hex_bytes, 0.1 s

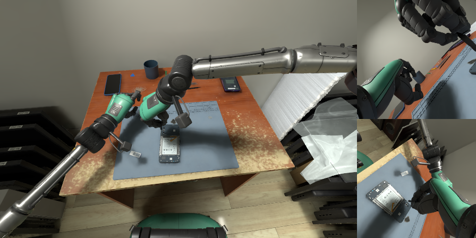R -64 407 288, 14 97 22, -97 18 -14, 0, tips 15 36 125, 21 47 122, 4 52 123, -9 33 67, -19 34 62. L -161 435 407, 24 63 74, -37 76 -53, 11, tips 17 -29 106, 18 -65 108, 7 -44 74, -10 -40 66, -21 -39 60. Base. Head 0 44. Camera 1257, 0 80 60, 100 0 0

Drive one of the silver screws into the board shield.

8077F47FE78779058CFFF800800800800800800800800800800800800800800800800800800800800800E24800800800800800800800800800800800800800800800800800800800800
